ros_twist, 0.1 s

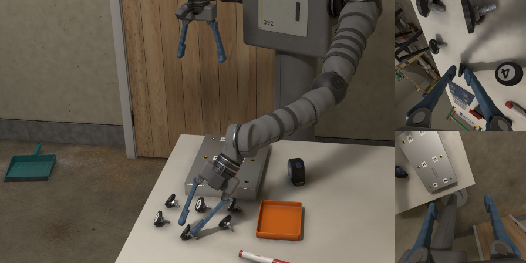R 399 -115 1094, 0 0 -100, 19 -98 0, 124. L 837 147 835, 59 -27 -76, -22 85 -47, 22. Camera 1888 979 1776, -71 -54 -45, -58 81 -5

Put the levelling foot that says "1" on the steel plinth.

right_twist: {linear: {x: 0.000, y: 0.000, z: 0.000}, angular: {x: 0.00, y: 0.00, z: 0.00}}
right_gripper: {position: 0.124}
left_twist: {linear: {x: 0.000, y: 0.000, z: 0.000}, angular: {x: 0.00, y: 0.00, z: 0.00}}
left_gripper: {position: 0.000}
